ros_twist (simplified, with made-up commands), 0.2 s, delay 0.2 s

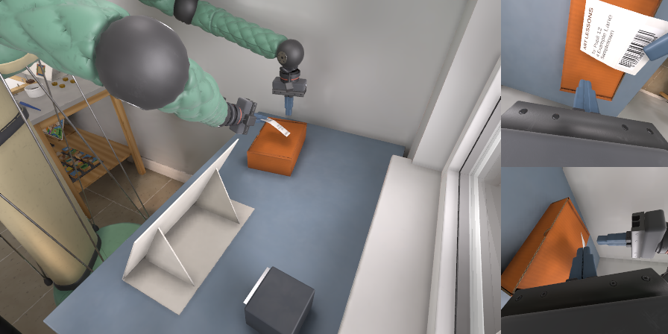R 750 83 161, 70 55 -46, 36 28 89, 0. L 852 133 157, 2 -1 -100, -93 38 -2, 0. Base. Camera 695 -821 700, 1 77 -64, 100 -4 -4

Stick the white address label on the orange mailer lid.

right_twist: {linear: {x: 0.007, y: -0.003, z: -0.079}, angular: {x: -0.02, y: 0.06, z: 0.01}}
right_gripper: {position: 0.000}
left_twist: {linear: {x: -0.003, y: -0.003, z: -0.001}, angular: {x: 0.00, y: 0.00, z: 0.00}}
left_gripper: {position: 0.000}
cmd_vel: {linear: {x: 0.000, y: 0.000}, angular: {z: 0.00}}
